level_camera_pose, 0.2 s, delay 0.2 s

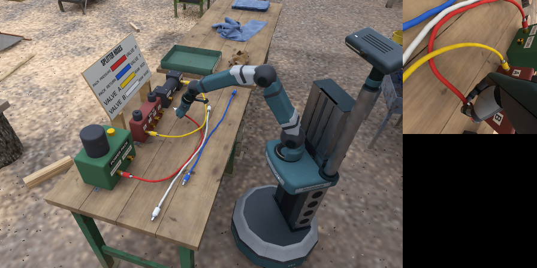R -103 981 1233, -9 72 69, -60 52 -61, 1, tips 15 36 124, 16 59 125, 6 45 62. Base. Camera 1872, 0 68 73, 100 0 0
R474745558491572569440552439001t500500500i500500500m500500500 B500500500

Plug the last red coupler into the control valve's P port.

R467747543475569568476564427000t505529487i505470485
